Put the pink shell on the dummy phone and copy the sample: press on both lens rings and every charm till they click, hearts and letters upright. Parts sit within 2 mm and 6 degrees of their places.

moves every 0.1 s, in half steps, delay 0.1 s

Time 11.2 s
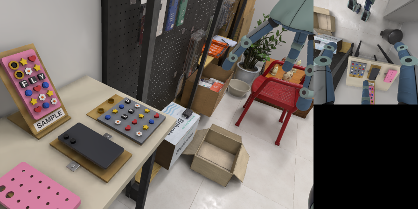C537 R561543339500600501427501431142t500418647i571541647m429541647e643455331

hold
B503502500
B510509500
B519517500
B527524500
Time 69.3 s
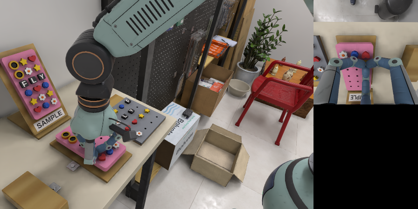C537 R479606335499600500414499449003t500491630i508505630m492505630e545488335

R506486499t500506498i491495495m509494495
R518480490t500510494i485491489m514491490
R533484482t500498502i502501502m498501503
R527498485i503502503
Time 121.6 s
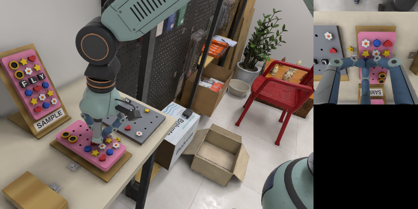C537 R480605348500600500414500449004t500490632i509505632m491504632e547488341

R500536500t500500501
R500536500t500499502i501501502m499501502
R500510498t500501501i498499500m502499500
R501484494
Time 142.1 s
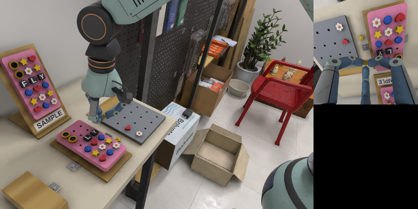C537 R476600359501600500405501469012t500485633i511507633m488507633e547490346

R475506479
R488502491
R497502497
hold
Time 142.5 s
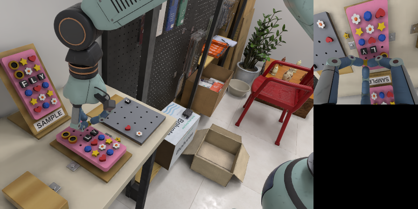C537 R469601354500600500405500469012t500485633i511507633m488507633e543494343

hold
hold
R499508502500494500500
R499514502500488500500
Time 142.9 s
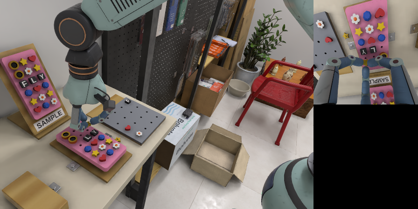C537 R469601354500600500405500468012t500485633i511507633m488507633e543494343

R499518502
R500516500
R500512500
R500510500
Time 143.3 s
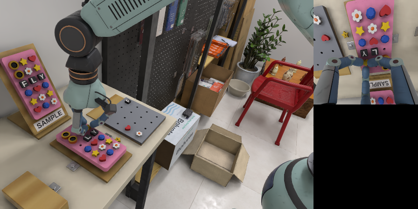C537 R469605354500600500407500464012t500485633i511507633m488507633e542496344

R500506500
hold
Rt500508495i492492493m508494495
Rt500509494i491492492m509494494
Rt500507496i493493494m507495496
Rt500502498i497498498m503498498
R500500500t500499500i501501500m499501500
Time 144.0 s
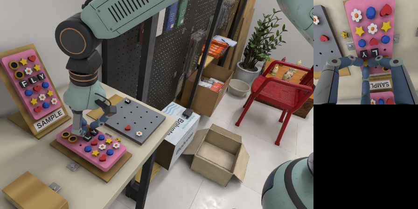C537 R469605354500600500407500464012t500485633i511507633m488507633e541496344

Rt500496500i503502500m497502500
Rt500494500i505503500m495503500
R500490500t500493500i508504500m494503500
R500482502
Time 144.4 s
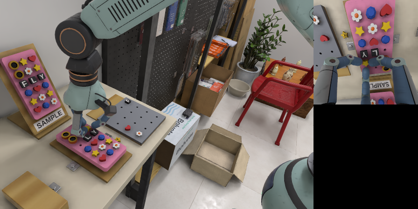C537 R469605354500600500407500464022t500480633i515509633m484510632e542496344

R508480517500504500500
R519484537500508500500
R532490558500514500500
R542498572500518500500
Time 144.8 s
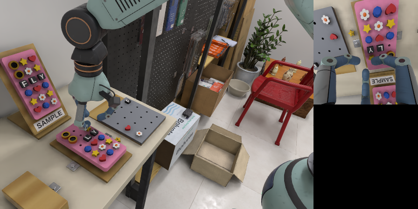C537 R472601359500600500405500468028t500477633i519511633m481511632e544493345

R544500582500522500500
R548500589500522500500
R548506591500522500500
R547512587500522500500
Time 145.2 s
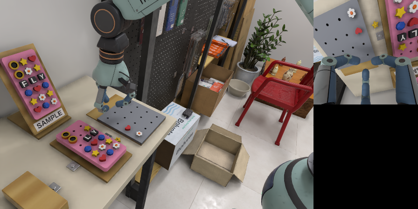C537 R482601378500600500401500483028t500477633i519511633m481511632e549490354

R543524576500520498500
R536532565501516498500
R526532547502512500500
R515524527502508500500
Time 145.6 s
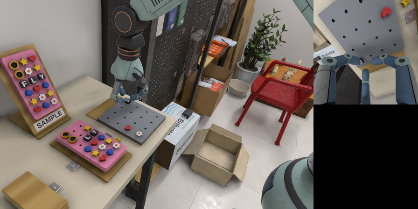C537 R490607394500600500400500497028t500477633i519511633m481511632e552492362

R507514513
hold
hold
hold
hold
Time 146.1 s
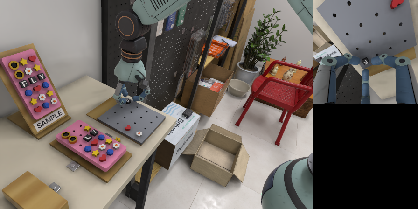C537 R492609396501600500400501499028t500477633i519511633m481511632e552493364

R500508500t500507500i496497500m504498500
R500518502
Ri496497500m504498500
R498504500t500504500i495498500m504498500
Rt500504500i495498500m504498500
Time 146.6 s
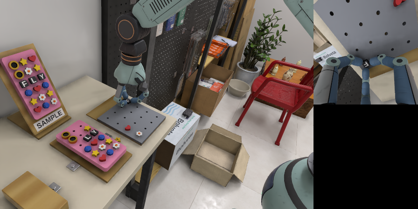C537 R492612396501600500400501499019t500484633i516509633m484509632e551495365

Rt500499499i495498500m504497500
R500502500i496497500m500500499
Rt500503498i498498498m503498498
Rt500506498i496498497m505498497
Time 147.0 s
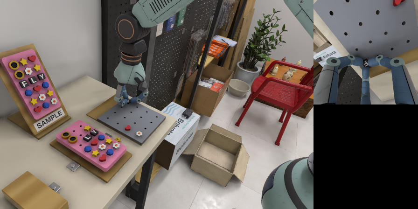C537 R491612396500600500400500499015t500483633i512507633m486508633e551495365

hold
R500500500t500506497i496498497m506496496
R500496500i495497496m506494495
R498488500t500506496m507494494
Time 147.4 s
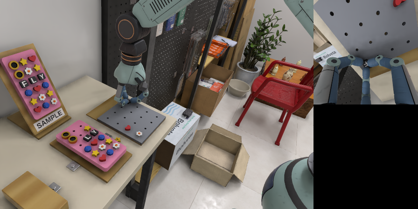C537 R492612396500600500400500499014t500484633i511507632m486509633e551495365

R497478497t500507496i494496496m508494494
R492462481t500507495i493496495m509493493
R485452462
R475460438t500508494i492495494m510492492
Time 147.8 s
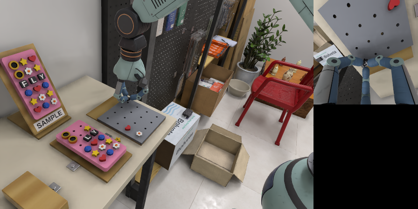C537 R491607395500600500400500499014t500485633i511507632m486508633e552492363

R467474420
R462488408t500509494i491495493m511492491
R461496404
R460500402498500500500
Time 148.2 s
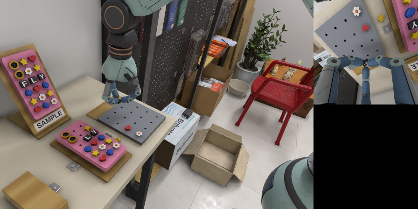C537 R484600379500600501400500499014t500485633i511507632m486508633e551488355

R459500403
R459500403
R461502404
R466502416
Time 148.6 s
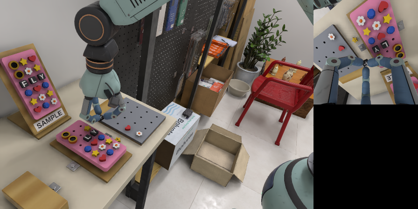C537 R476600358500600500400500499014t500485633i511507632m486508633e547490345

R471502431
R480504449
R486506468
R494504485
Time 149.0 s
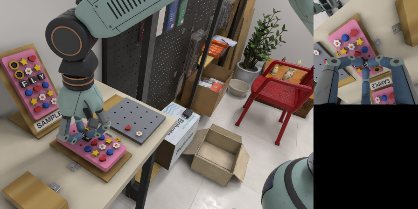C537 R469601342500600500400500499014t500485633i511507632m486508633e543492338

Ri491495494m511491491
hold
hold
hold
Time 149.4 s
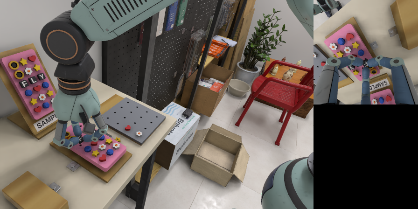C537 R469601340500600500400500499014t500485633i511507632m486508633e542493337

R499508504500504500500
R497516507500506500500
R499518504
R499514502
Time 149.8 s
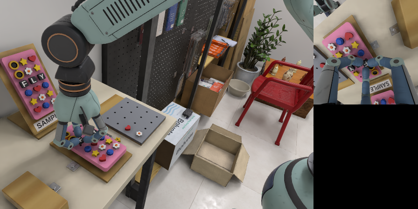C537 R468604341500600500400500502014t500485633i511507632m486508633e541494338

R500512500
R500510500
Ri491496494m511490490
hold
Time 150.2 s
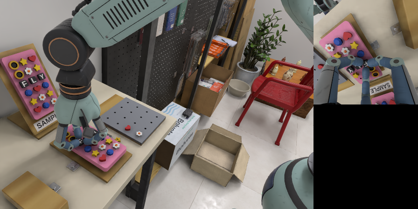C537 R468605341500600500400500502014t500484633i511507632m486508633e541495338

hold
R500502500
R500492500
R500482500
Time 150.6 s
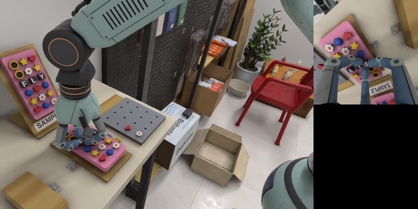C537 R468605341500600500400500502014t500484634i511507632m486507632e541495338

R500478500i492495495m512492491
R500484500
hold
hold
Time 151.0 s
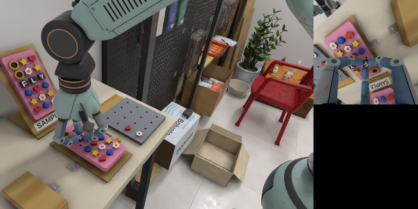C537 R468601341500600500400500502014t500484634i511507632m486507632e542493338

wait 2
R499508496500496500500
R499514494500492500500t500510493i493494495m512493491
R499516496500492500500
R500514500
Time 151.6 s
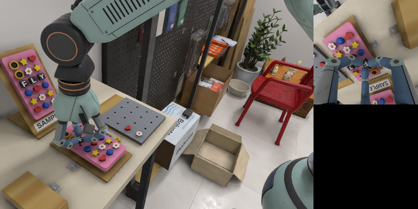C537 R468603340500600500400500498014t500484634i511507632m486507632e541495337

R500514500
R500510500
R500506500
hold
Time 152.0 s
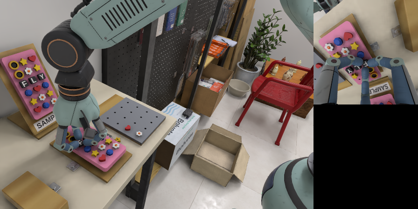C537 R468605340500600500400500497014t500484634i511507632m486507632e541495337

hold
R500504500t500505497i496497498m506496496
R500502500t500500501i499500500m501500500
Rt500498500i502501500m498501500
R500502500t500496500i503502500m497502500
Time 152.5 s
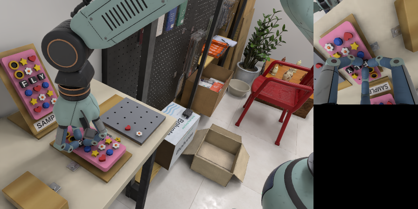C537 R468605340500600500400500497014t500484634i511507632m486507632e541495337

R500494500
R500482502
R497474505500494500500t500500499i502501500m500501500
R494472510500488500500t500501499
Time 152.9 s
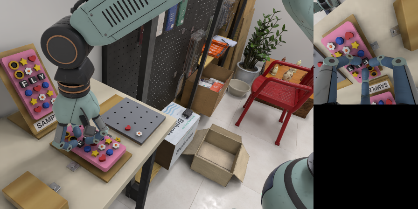C537 R468602341500600500400500496021t500480634i514509632m483509632e542494338

R493476516500480500500
R492482520500474500500
R491490523500472500500
R489496523500470500500
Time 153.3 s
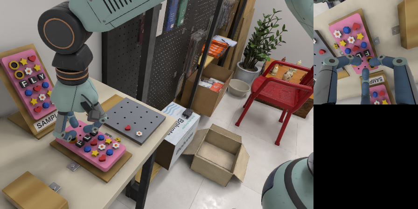C537 R467598344500600500402500481021t500481633i515509632m483509632e542493339

R489500525500468500500
R491500523500470500500
R491500521500474502500
R492500518500478502500
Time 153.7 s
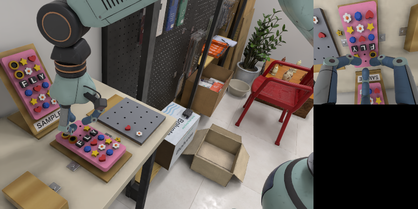C537 R464598349500600500409500459021t500481633i515509632m483509632e541496341

R495500514500484500500
R497500507500490500500
R499502502500494500500
hold
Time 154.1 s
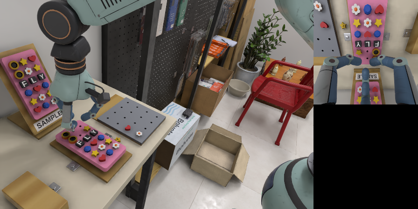C537 R463598352500600500414500450021t500481633i515509632m483509632e540497342

R500500500
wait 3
R505502503t500505499i496497500m504498500
R512506505
R518510506t500505500m504498500
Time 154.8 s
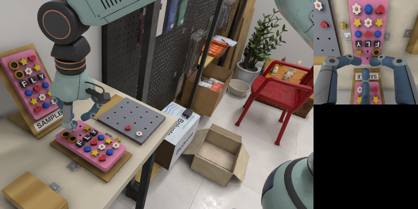C537 R464598352500600500414500449017t500483632i514508632m485508633e541496343

R520514506t500504500i496498500m504498500
R520518506t500504500m504498500
R516520507t500501499i497498498m503498498
R510516506t500507495i489494492m511494492
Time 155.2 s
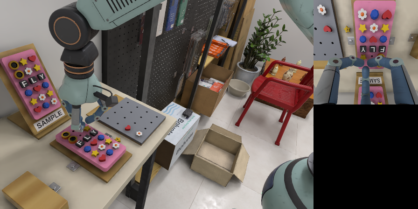C537 R468601353500600500414500449008t500488632i510506632m489506633e542495343

R505512503t500502499i496498498m504498498
R502506500t500506497i492495495m508495495
Rt500497503i503502504m497502503
Rt500499502i503502503m498502502
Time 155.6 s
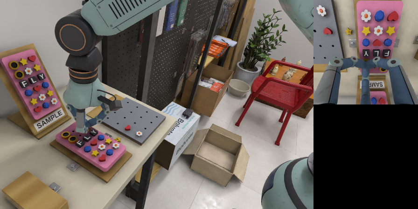C537 R469604354500600500414500449000t500491631i506503630m493503630e542495344

Rm498502502
hold
R500504500
R500510500
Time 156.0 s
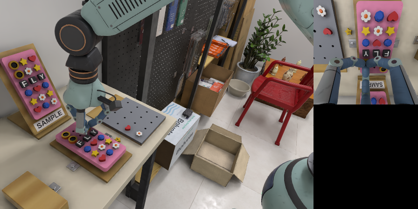C537 R469604354500600500414500449004t500490632i508505632m491505632e542495344

R500522500
R500532500
R500538500t500499501
R500536500
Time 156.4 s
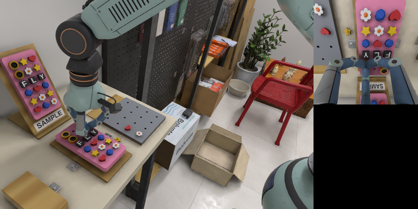C537 R469606354499600500414499449003t500491630i509505630m492505630e541497344

R500512500t500501500i496498499m503498499
R501486494t500506498i491495495m508495496
R498480455t500510494i485492489m514492490
R497486418
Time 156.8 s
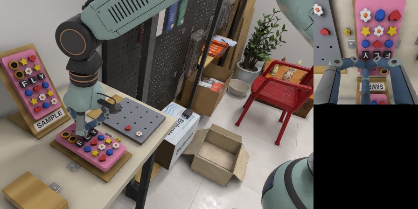C537 R469604353500600500414500449000t500492630i506503630m494503629e542495342

R498500431t500497503i503502503m497502503
R498510466
R498524492
R500534498
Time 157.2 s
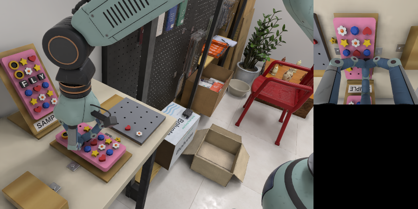C537 R468605341500600500414500449003t500490632i508504632m492504632e541495338

R502538500
R500536500
R500512500t500501501i497498500m503498500
R502486501t500505498i492495496m508495496
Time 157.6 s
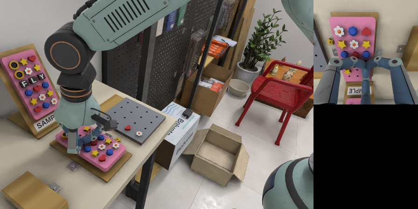C537 R468606341499600500414499449003t500491630i508505630m492505630e541495338

R510480516t500510494i487492490m513492490
R518486533t500498502i502501502m498501502
R517500529
R508508515
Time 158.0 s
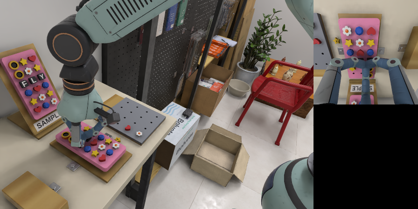C537 R470603344500600500414500449000t500492630i506503630m494504630e543493339

R500510502t500499501
R500508500502502500500
R500504500500506500500
R500502500500510500500i500501500
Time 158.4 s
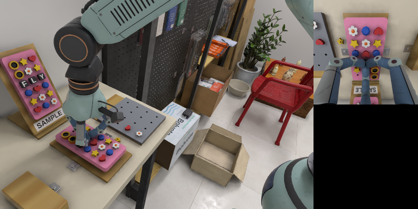C537 R471605346500600500413500450004t500490633i509504632m491505632e543493340

hold
R500504500
R500518500
R500532500
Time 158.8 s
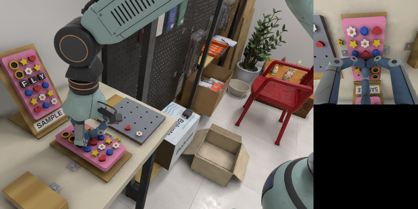C537 R471605346500600500411500454004t500490632i509505632m491505632e542494340

R500538500
R500536500t500501501i498499500m502499500
R500512500t500504499i493496497m507496497
R503486503t500509496i487493492m513493492
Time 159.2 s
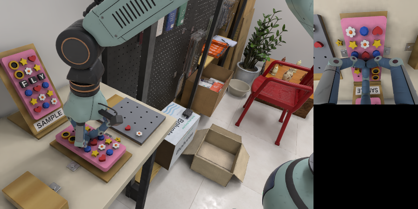C537 R471606346499600500411499454004t500490630i509505630m491505630e542494340

R510480516500494498500t500513492i484491486m517490486
R518486531500490500500t500498503i503502503m497502503
R515500527t500497503m497502503
R506510515500498500500
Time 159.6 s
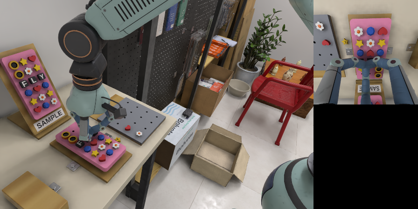C537 R473604349500600500413500450000t500493630i506503630m494503630e544492342

R503524503i501501501
R502536500
R502538500
R500536500t500499502m499500502
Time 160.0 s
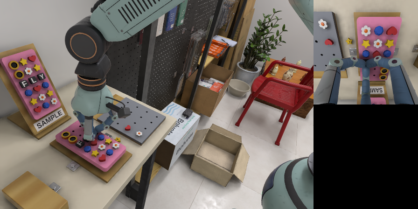C537 R474606351499600500414500449003t500491631i509505631m492505631e544492343

R500512500t500500501i498499500m502498500
R500486500t500504499i494497497m507495497
R500482500t500508495i489493491m512492491
R502486500t500509494i488493491m512493490
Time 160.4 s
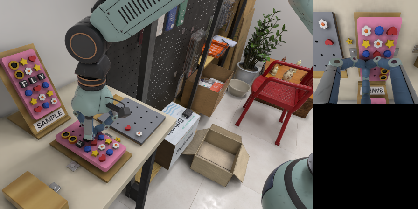C537 R474604351500600500414500449000t500492630i506504630m494504630e545491343

Rt500497502i503502503m497502502
Rm497502503
Rt500492503i508505503m492505503
R502496500t500482501i517510501m483510501
